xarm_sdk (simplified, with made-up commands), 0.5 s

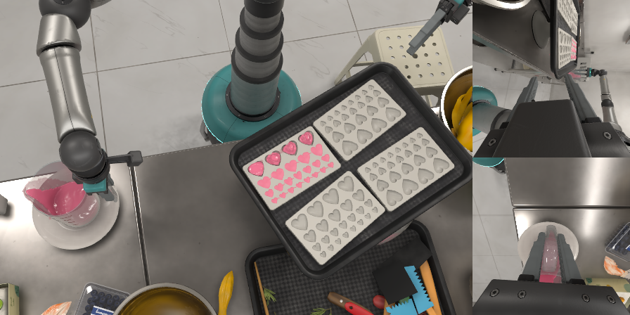R 440 -436 128, 0 1 -100, 100 -9 0, 22. L 243 293 176, 53 -76 -37, 22 -30 93, 50. Camera 800 -256 1198, -33 9 -94, 19 98 2
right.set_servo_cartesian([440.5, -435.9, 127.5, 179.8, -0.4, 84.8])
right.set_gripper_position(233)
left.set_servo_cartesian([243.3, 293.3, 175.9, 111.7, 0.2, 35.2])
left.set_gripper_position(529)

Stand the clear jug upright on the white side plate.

right.set_servo_cartesian([440.4, -436.1, 121.4, 179.8, 0.3, 84.8])
right.set_gripper_position(3)
left.set_servo_cartesian([242.9, 293.7, 175.9, 111.7, 0.2, 35.2])
